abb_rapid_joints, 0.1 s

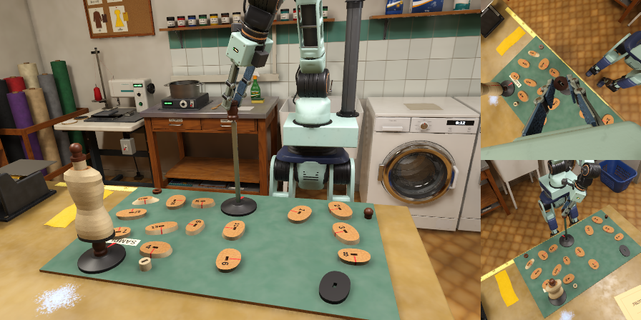R joints 8 17 -3 89 -25 84 115, 438 -199 342, -24 -40 -89, -86 51 1, 30. Torso joints 428. Base. Camera 1316 48 517, -90 -24 -36, -24 97 -5
MoveAbsJ [8.2,17.0,-2.9,89.5,-25.1,84.5,114.6], vmax, fine, tool0;
g_MoveTo 30.2;
Set_torso [427.6];
Set_base [0.0,0.0,0.0];

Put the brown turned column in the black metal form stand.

MoveAbsJ [8.0,17.3,-2.9,90.4,-25.1,83.3,115.2], vmax, fine, tool0;
g_MoveTo 20.5;
Set_base [-0.1,0.1,0.0];
